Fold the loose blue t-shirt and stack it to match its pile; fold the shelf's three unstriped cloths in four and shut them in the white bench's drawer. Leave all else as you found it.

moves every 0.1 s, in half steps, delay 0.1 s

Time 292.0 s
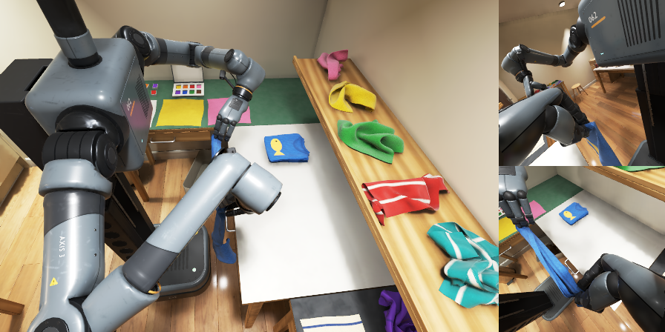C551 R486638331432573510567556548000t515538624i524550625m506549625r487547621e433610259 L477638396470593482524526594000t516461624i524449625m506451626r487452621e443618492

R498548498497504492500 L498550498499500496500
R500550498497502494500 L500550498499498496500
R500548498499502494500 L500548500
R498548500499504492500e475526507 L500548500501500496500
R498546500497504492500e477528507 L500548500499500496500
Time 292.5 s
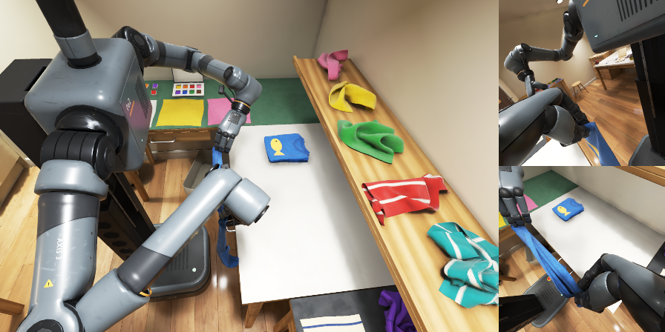C551 R486652331438578510572552545000t515538624i524550625m506549625r487547621e426615260 L477652396472594481524526594000t516461624i524449625m506451625r487452621e439623492

R498544498497502494500 L498546500e490510501
R500544500499502496500 L498544500500498498500
R500542500499502494500 L500542500501498496500
R500540498499502494500 L500540500
R498536500499502496500 L500536500498500498500
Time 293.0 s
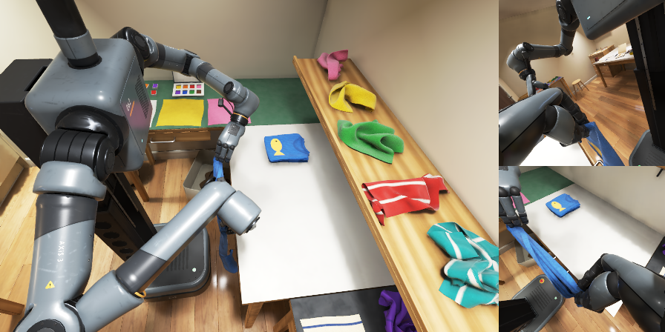C551 R486665331442581510576549543000t515538624i524550625m506549625r487547621e422618260 L477665396475595480524526594000t516461624i524449625m506451625r487452621e436626491

R498534500499502496500 L500532498
R500528500499502496500 L498530500500500498500
R500516500498502498500 L498518500
L500504500500500498500
hold
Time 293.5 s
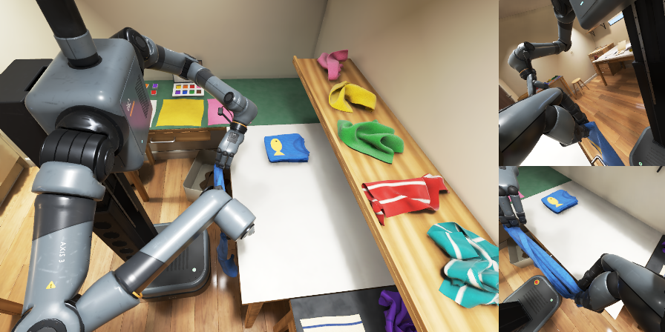C551 R486672331445583510578547541000t515538624i524550625m506549625r487547621e421619261 L477672395476595480524526594000t516461624i524449625m506451625r487452621e435628490

hold
R500500500
R500506500 L500506500
R500516500e498518500 L500516500e500516500
R500530500500500498500e498534500 L500530500e500530502
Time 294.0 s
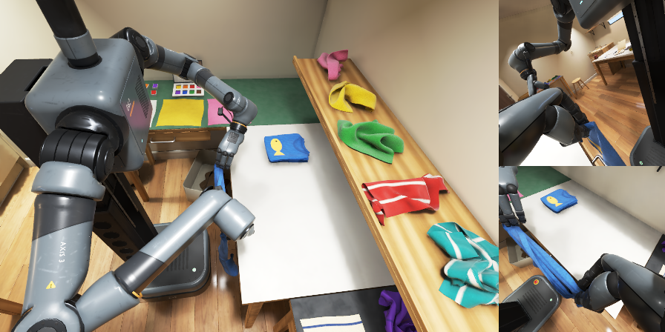C551 R486673331445583510578547541000t515538624i524550625m506549625r487547621e421621261 L477673395477595480524526594000t516461624i524449625m506451625r487452621e435630490

R500540500e498542500 L500540500e500540500
R500548500e500544502 L500550500e498544498
R500548500e500542502 L500548500e498542498
R500542500e500538500 L500542500e500540500
R500540500e502538500 L500538500e500540500
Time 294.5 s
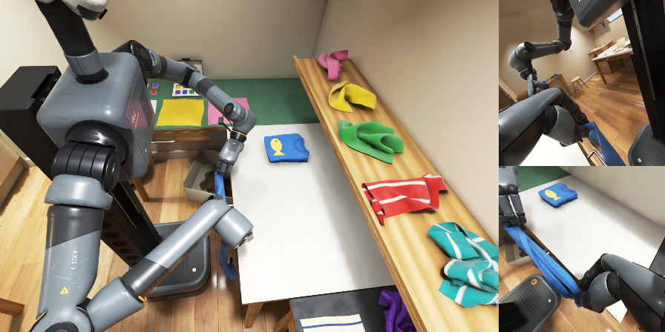C551 R486685331445583510579547541000t515538624i524550625m506549625r487547621e420632261 L477685395477595480524526594000t516461624i524449625m506451625r487452621e435641490

R500540500e500540500 L500540500e500540500
R500536500e500540500 L500536500e500538502
R500540500e500540500 L500540500e500540502
R500540500e500540500 L500540502e500540500
R500538500e500540500 L500538500e500540500
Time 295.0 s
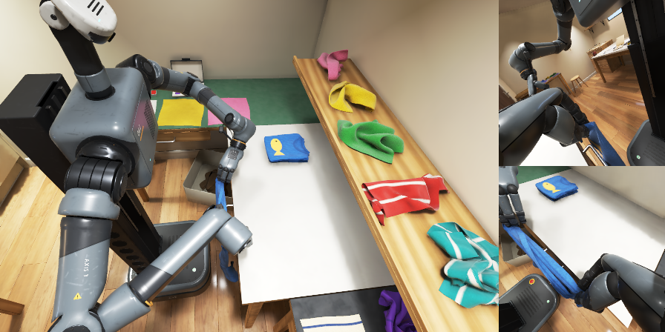C551 R486696331445583510578547541000t515538624i524550625m506549625r487547621e420643261 L477696395477595480524526594000t516461624i524449625m506451625r487452621e435652490

R500538500e500540500 L500538500e500540500
R500538500e500540500 L500538500e500540500
R500538500e500540500 L500540500e500540500
R500534500e500538498 L498536500e500538502
R500524500e500534498 L500524500e501532504
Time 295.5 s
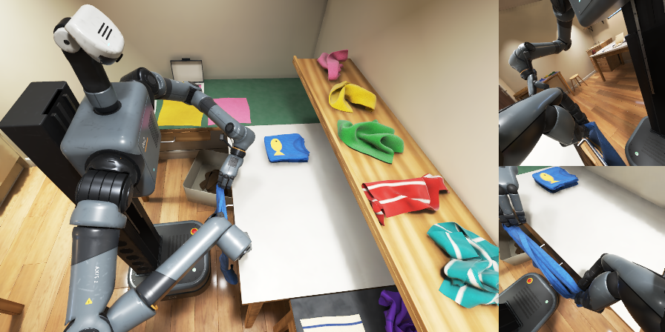C551 R486707331445583510578547541000t515538624i524550625m506549625r487547621e420654261 L477707395477595480524526594000t516461624i524449625m506451625r487452621e435663490

R498512500 L500510500e502518502
hold
R500500500
hold
hold
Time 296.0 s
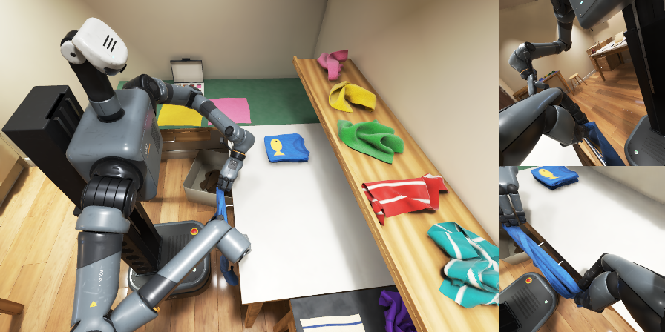C551 R486709331445583510578547541000t515538624i524550625m506549625r487547621e420657261 L477709395477595480524526594000t516461624i524449625m506451625r487452621e435666490

hold
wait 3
R506504501500502498500 L506504503500500498500
R512508502499504494500 L512508504501498496500
R516508502499506492500 L516510504501498494500
R516510502499506492500 L518512504499498494500
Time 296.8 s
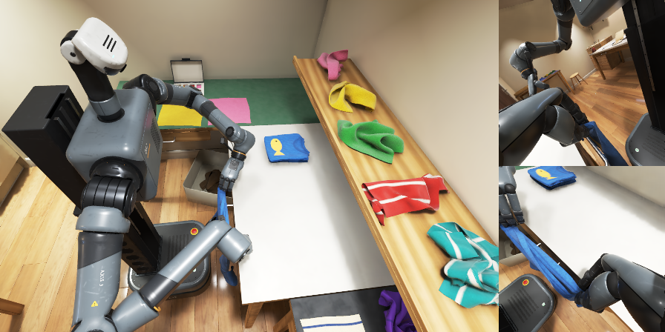C551 R488711331449585511581544539000t515538624i524550625m506549625r487547621e420658261 L479711396480596480524525594000t516461624i524449625m506451625r487452621e435666490

R518512502497506492500 L522512503499498494500
R522512503497506490500 L522512503501498494500
R526512501498506488500 L524512505501498492500
R526512503498506488500 L526512505501498490500
R526510503498508488500 L528512504501498490500
